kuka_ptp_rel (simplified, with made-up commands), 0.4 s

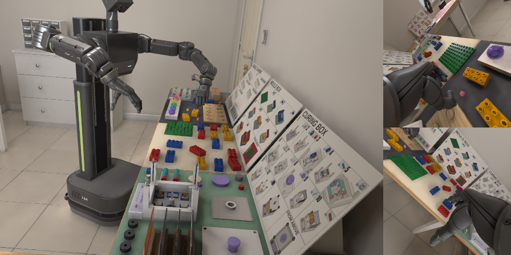R joints -35 107 24 80 131 -51 -43, 519 -485 167, 0 0 -100, 87 49 0, 81, tips 13 -10 103, 18 89 104, 3 90 105, -11 90 102, -24 88 86. L joints 90 17 -104 62 124 -49 -47, 606 -2 69, 0 0 -100, -20 98 0, 13, tips 14 -21 90, 14 -57 91, 6 -36 63, -9 -34 56, -18 -33 50. Torso joints 635. Base. Camera 1171 -1316 515, -39 85 -36, 90 44 8

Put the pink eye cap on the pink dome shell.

R: PTP_REL {A1 -0.06, A2 0.01, A3 0.03, A4 -0.05, A5 0.05, A6 0.00, A7 -0.05}
L: PTP_REL {A1 -0.20, A2 -0.07, A3 0.03, A4 -0.03, A5 -0.15, A6 0.13, A7 0.02}
L: GRIP(13.1)
L: SET_little({little_x -0.2, little_y 1.0, little_z 0.4})
